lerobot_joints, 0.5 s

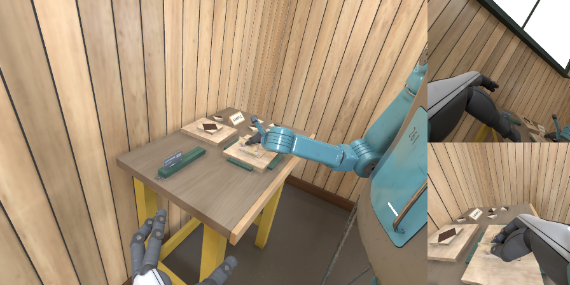R joints 10 8 -23 103 -50 -100 141, 462 -315 70, 71 -29 -65, -38 -92 0, 0, tips 15 39 123, 22 49 125, 3 50 125. L joints 0 58 -20 98 -6 40 128, 426 243 199, 6 -99 -12, -95 -2 -32, 96, tips 15 12 123, 21 -106 124, 4 -106 125. Torso joints 385. Base. Camera 344 433 476, 29 -82 -49, -93 -37 8
{"right_j1.pos": 10.2, "right_j2.pos": 8.3, "right_j3.pos": -23.4, "right_j4.pos": 103.1, "right_j5.pos": -50.0, "right_j6.pos": -99.8, "right_j7.pos": 141.1, "right_grip.pos": 0, "right_thumb_x.pos": 14.6, "right_thumb_y.pos": 39.3, "right_thumb_z.pos": 123.4, "right_index_x.pos": 22.0, "right_index_y.pos": 49.4, "right_index_z.pos": 125.2, "right_middle_x.pos": 3.5, "right_middle_y.pos": 50.5, "right_middle_z.pos": 125.1, "left_j1.pos": 0.2, "left_j2.pos": 58.5, "left_j3.pos": -19.5, "left_j4.pos": 97.8, "left_j5.pos": -6.0, "left_j6.pos": 39.8, "left_j7.pos": 128.0, "left_grip.pos": 100, "left_thumb_x.pos": 15.1, "left_thumb_y.pos": 11.9, "left_thumb_z.pos": 123.1, "left_index_x.pos": 21.2, "left_index_y.pos": -105.6, "left_index_z.pos": 124.3, "left_middle_x.pos": 4.1, "left_middle_y.pos": -106.1, "left_middle_z.pos": 125.3, "t1.pos": 385.1, "forward.pos": 0.0, "left.pos": 0.0, "turn_left.pos": 0.0}

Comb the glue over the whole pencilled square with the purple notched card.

{"right_j1.pos": 8.3, "right_j2.pos": 14.8, "right_j3.pos": -24.3, "right_j4.pos": 110.2, "right_j5.pos": -41.7, "right_j6.pos": -93.9, "right_j7.pos": 133.5, "right_grip.pos": 0, "right_thumb_x.pos": 16.4, "right_thumb_y.pos": 54.5, "right_thumb_z.pos": 117.3, "right_index_x.pos": 20.3, "right_index_y.pos": 40.1, "right_index_z.pos": 121.3, "right_middle_x.pos": 4.3, "right_middle_y.pos": 44.2, "right_middle_z.pos": 122.0, "left_j1.pos": 0.3, "left_j2.pos": 58.4, "left_j3.pos": -19.6, "left_j4.pos": 97.6, "left_j5.pos": -6.1, "left_j6.pos": 39.9, "left_j7.pos": 128.0, "left_grip.pos": 100, "left_thumb_x.pos": 15.1, "left_thumb_y.pos": 11.9, "left_thumb_z.pos": 123.1, "left_index_x.pos": 21.2, "left_index_y.pos": -105.6, "left_index_z.pos": 124.3, "left_middle_x.pos": 4.1, "left_middle_y.pos": -106.1, "left_middle_z.pos": 125.3, "t1.pos": 385.7, "forward.pos": -0.1, "left.pos": -0.2, "turn_left.pos": 0.0}
